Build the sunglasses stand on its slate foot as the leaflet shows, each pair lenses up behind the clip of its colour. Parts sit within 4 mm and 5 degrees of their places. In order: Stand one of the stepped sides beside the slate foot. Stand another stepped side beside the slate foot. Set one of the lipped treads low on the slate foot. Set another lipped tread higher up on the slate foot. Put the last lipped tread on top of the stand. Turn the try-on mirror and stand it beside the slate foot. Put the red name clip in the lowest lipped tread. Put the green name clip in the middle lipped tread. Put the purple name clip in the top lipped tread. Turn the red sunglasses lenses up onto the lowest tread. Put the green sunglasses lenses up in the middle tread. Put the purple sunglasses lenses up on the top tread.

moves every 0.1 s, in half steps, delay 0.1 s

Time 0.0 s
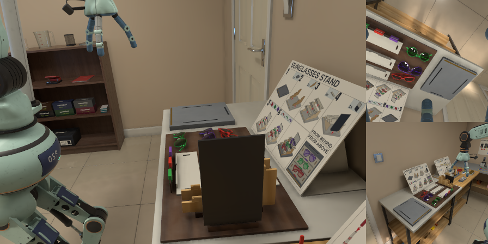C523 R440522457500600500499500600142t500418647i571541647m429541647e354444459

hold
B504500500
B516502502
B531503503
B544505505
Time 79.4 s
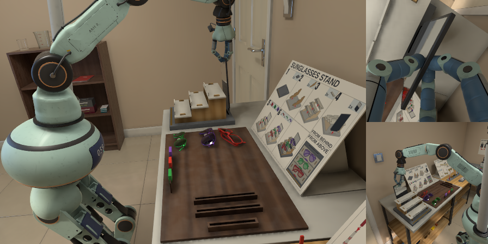C523 R539554541503598521600497503000t500489646i506504645m496504646e459482492

R498506500
hold
hold
hold
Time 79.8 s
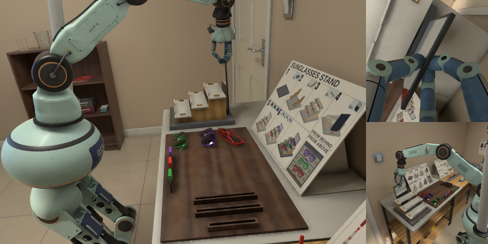C523 R538555541502598521600497503000t500489646i506504645m496504646e459481492

hold
hold
hold
hold
hold
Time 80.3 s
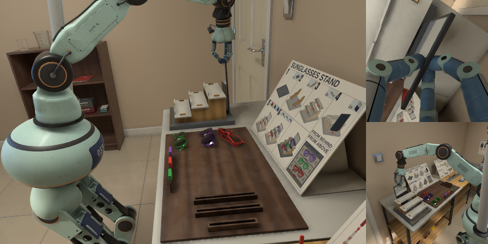C523 R539555541502598521600497503000t500489646i506504645m496504646e459481492

R502500498500502500500
hold
hold
R500502500
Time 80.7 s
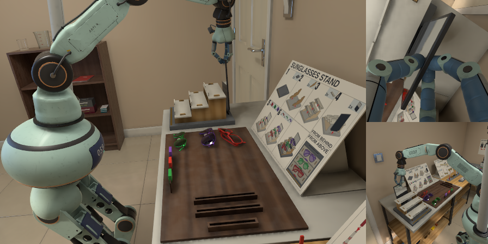C523 R539555541503598521600497502000t500489646i506504645m496504646e459482492

R500504500
R500506500
R500506500
R498506500
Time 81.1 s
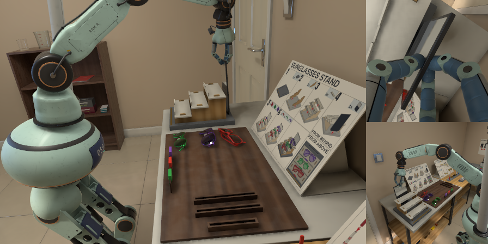C523 R539556541503598521600497502000t500489646i506504645m496504646e459482492

hold
hold
R500500500
hold
hold
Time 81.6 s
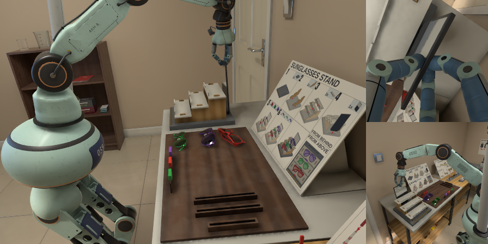C523 R539557541503598521600497502000t500489646i506504645m496504646e459482492

R500498504
R499500506
R502502500504500500500
R505502490508500503500
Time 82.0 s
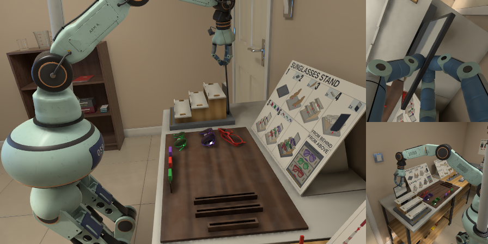C523 R539557542503598521600497502000t500489646i506504645m496504646e459482492

R506502483510500503500
R506504481510500503500
R508506481508500503500
R508508485506500503500
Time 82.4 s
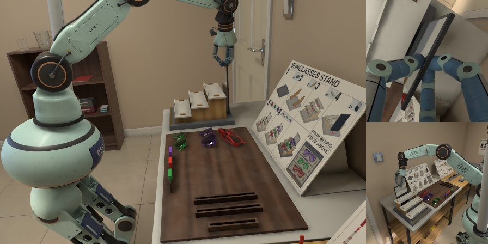C523 R540558539500596528600499502000t500489646i506504645m496504646e461483488

R505510488504500502500
R505510492502500502500
hold
R500502498
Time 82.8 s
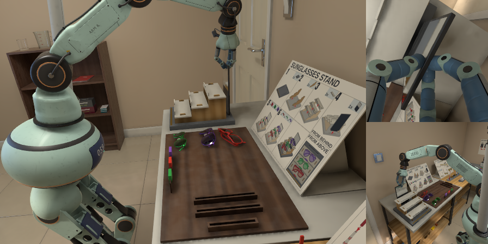C523 R541560536499595530600501502000t500489646i506504645m496504646e462484487

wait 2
Rt500523486i474484478m526483476
Rt500508496i490494494m510494493
Rt500499500i501500500m499500500
Rt500497500i503501500m498501500
Rt500496500i504502500m496502500
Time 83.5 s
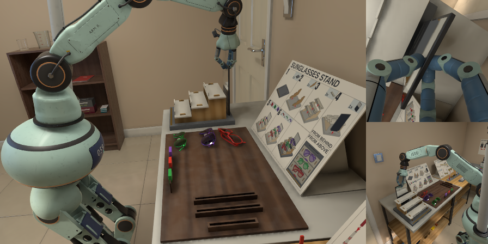C523 R541560536499595530600501502004t500486646i507505645m495505646e462484487

Rt500489500i509505501m488506500
Rt500488500i509505501m487506500
Rt500494500i508504501m490504500
Rt500501500
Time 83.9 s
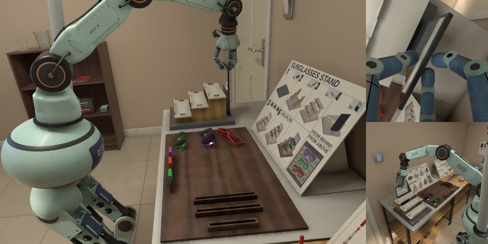C523 R541560536499595530600501503025t500475646i515509646m484510646e462484487

hold
R500498500
R500486500
R500468500i501500500
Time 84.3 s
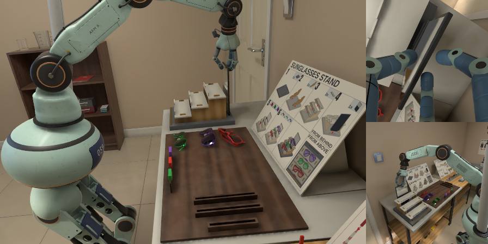C523 R541560536499595530600501502027t500478646i518511646m481511646e462484487

R498444498
R497428492
R487434474
R475454451496500500500
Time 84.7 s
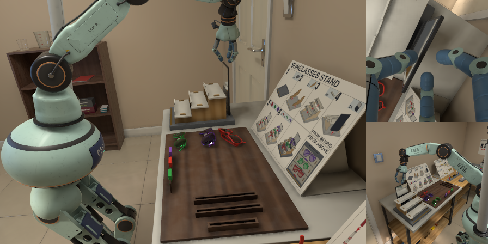C523 R541548535499595530600500502028t500478646i519511646m481511646e459479485

R460476423494500501500
R449496406492500501500
R446518398492500501500
R446534400492498501500
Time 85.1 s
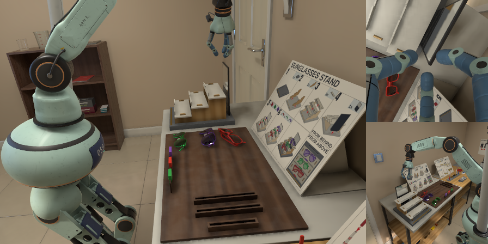C523 R533544520499596527600500502028t500478646i519511646m481511646e451469479

R450544404492498501500
R448550402490500499500
R450552402490500499500
R448552402490500501500
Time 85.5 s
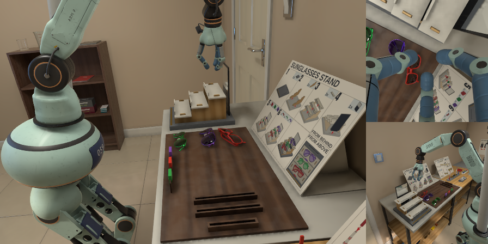C523 R522553499499598522600500503028t500478646i519511646m481511646e442461471

R448552402490500501500
R450550404492500501500
R448552404492498501500
R450552404490498499500
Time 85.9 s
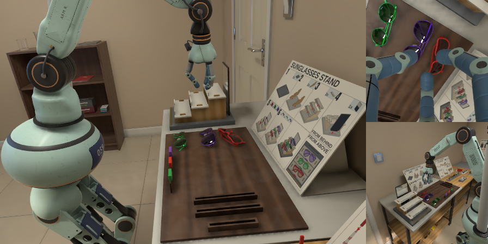C523 R510565475499599515600500503028t500478646i519511646m481511646e436456464

R450550404490500499500
R450550404490500501500
R450550404490500501500
R450552404490500501500
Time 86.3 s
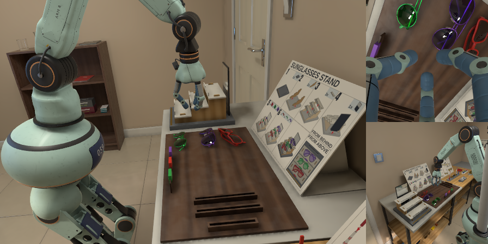C523 R499577454500600509600500504028t500478646i519511646m481511646e435456458

R448552402490500499500
R451550406492500499500
R455548413492500501500
R458544421492500501500
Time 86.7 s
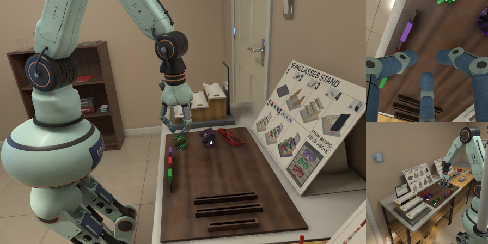C523 R489586435500600505600500504028t500478646i519511646m481511646e436457452

R472530445494500499500
R483518466496500500500
R492508483
hold
